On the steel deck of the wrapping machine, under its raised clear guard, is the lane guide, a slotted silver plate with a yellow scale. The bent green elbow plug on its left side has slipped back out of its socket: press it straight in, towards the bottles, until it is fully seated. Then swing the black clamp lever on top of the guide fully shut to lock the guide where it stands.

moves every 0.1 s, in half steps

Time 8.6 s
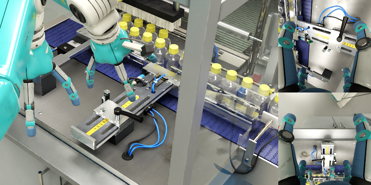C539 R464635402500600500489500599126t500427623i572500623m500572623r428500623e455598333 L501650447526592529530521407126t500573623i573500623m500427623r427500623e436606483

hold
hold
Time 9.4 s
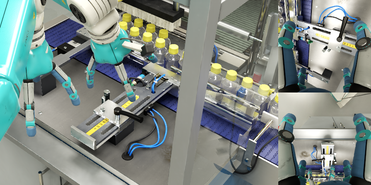C539 R464635402500600500489500599126t500427623i572500623m500572623r428500623e455597333 L501650447526592529530521407126t500573623i573500623m500427623r427500623e436606483

hold
hold
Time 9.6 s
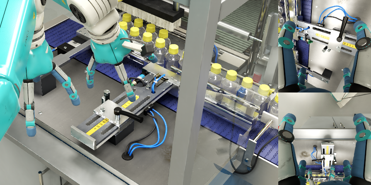C539 R464635402500600500489500599126t500427623i572500623m500572623r428500623e455597333 L501650447526592529530521407126t500573623i573500623m500427623r427500623e436606483

done
